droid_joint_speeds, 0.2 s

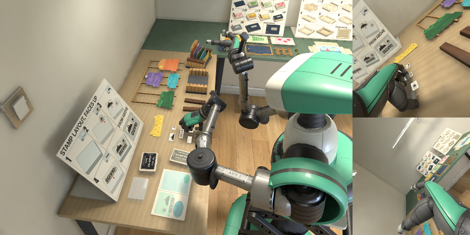R joints 48 13 -7 139 -53 -99 106, 492 -367 386, 94 -34 -1, -34 -94 -2, 96, tips 15 -12 123, 23 106 124, 6 106 125, -10 40 66, -21 39 60. L joints 89 -4 -89 83 38 -97 99, 513 -143 11, -1 0 -100, -97 -25 1, 20, tips 16 -23 106, 17 -71 107, 6 -44 74, -10 -40 66, -21 -39 59. Torso joints 144. Base. Camera 262 630 878, 28 -66 -70, -92 -39 0

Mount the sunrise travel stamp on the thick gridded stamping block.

[0.00, 0.00, 0.00, 0.00, 0.00, 0.00, 0.00, 0.00, 0.000, 0.000, 0.000, 0.000, 0.000, 0.000, 0.000, 0.000, 0.000, 0.000, 0.000, 0.000, 0.000, 0.000, 0.000, -0.08, -0.06, -0.06, -0.13, -0.08, 0.10, 0.01, 0.79, 0.000, 0.000, 0.000, 0.000, 0.000, 0.000, 0.000, 0.000, 0.000, 0.000, 0.000, 0.000, 0.000, 0.000, 0.000, 0.000, 0.000, 0.000, 0.00]
